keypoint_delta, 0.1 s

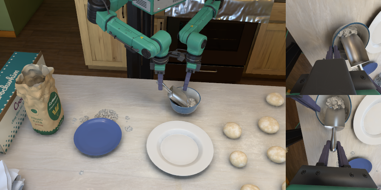R 80 818 924, 5 100 5, -13 5 -99, 21. L 200 892 991, -15 97 -20, -16 -23 -96, 4. Camera 966, 0 69 72, 100 0 0

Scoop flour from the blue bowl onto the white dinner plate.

R485515501527497478532495520 L500500500500501504499499495
